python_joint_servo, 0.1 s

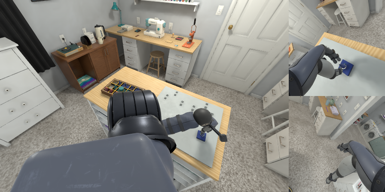R joints 103 39 -74 116 -107 98 -106, 496 -114 1292, 0 0 -100, 100 0 0, 96, tips 15 -12 123, 21 106 124, 4 106 125, -13 107 122, -28 104 102. L joints -4 18 3 120 6 -81 21, 460 315 936, 0 0 -100, -96 -29 0, 21, tips 15 -28 125, 23 -65 126, 6 -65 125, -10 -40 66, -21 -39 59. Torso joints 828. Base. Head 79 46. Camera 66 79 1541, 13 68 -72, 98 -19 0
right.servo_j([1.798, 0.683, -1.298, 2.033, -1.860, 1.711, -1.857])
right.gripper.move(0.096)
right.move_thumb(0.015, -0.012, 0.123)
right.move_index(0.021, 0.106, 0.124)
right.move_middle(0.004, 0.106, 0.125)
right.move_ring(-0.013, 0.107, 0.122)
right.move_little(-0.028, 0.104, 0.102)
left.servo_j([-0.066, 0.310, 0.057, 2.094, 0.105, -1.419, 0.375])
left.gripper.move(0.021)
left.move_thumb(0.015, -0.028, 0.125)
left.move_index(0.023, -0.065, 0.126)
left.move_middle(0.006, -0.065, 0.125)
left.move_ring(-0.010, -0.040, 0.066)
left.move_little(-0.021, -0.039, 0.059)
torso.move(0.828)
base.move(0.000, 0.000, 0.000)
head.move(1.382, 0.805)

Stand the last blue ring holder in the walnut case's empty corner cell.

left.servo_j([-0.094, 0.303, 0.048, 2.057, 0.088, -1.344, 0.372])
left.gripper.move(0.022)
left.move_index(0.023, -0.066, 0.126)
left.move_middle(0.006, -0.064, 0.125)
head.move(1.381, 0.806)
